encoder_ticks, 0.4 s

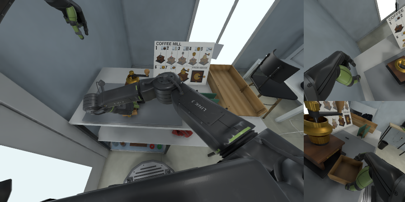R joints 83 -16 -104 69 -111 115 3, 454 61 67, 34 -4 -94, -4 -100 2, 82, tips 15 0 124, 24 97 125, 6 97 125, -10 42 56, -22 42 51. L joints 110 26 -78 53 -99 82 -162, 652 193 395, -1 0 -100, -98 18 1, 19, tips 15 -23 124, 15 -71 125, 6 -44 74, -10 -40 66, -21 -39 60. Torso joints 356. Base. Camera 98 -11 559, 61 -11 -78, -18 -98 0
2991,1863,867,2834,785,3359,2087,82,15,0,124,24,97,125,6,97,125,-10,42,56,-22,42,51,3298,2340,1163,2656,918,2986,206,19,15,-23,124,15,-71,125,6,-44,74,-10,-40,66,-21,-39,60,356,0,0,2048

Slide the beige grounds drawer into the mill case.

2987,1863,860,2798,802,3362,2183,67,16,20,125,23,87,126,6,88,125,-11,42,56,-21,41,52,3298,2340,1164,2656,918,2986,206,18,15,-24,124,15,-71,125,6,-43,74,-10,-40,66,-21,-39,60,356,0,0,2048
